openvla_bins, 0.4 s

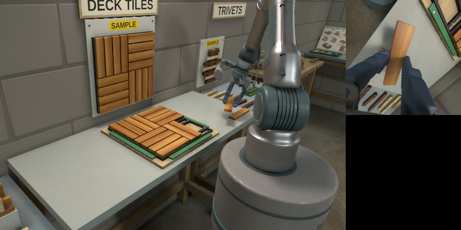R 257 -65 1302, -31 82 47, -91 -40 9, 34. Base. Camera 582, 5 -90 -43

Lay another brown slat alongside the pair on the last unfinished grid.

91 137 95 132 75 105 80 128 128 128
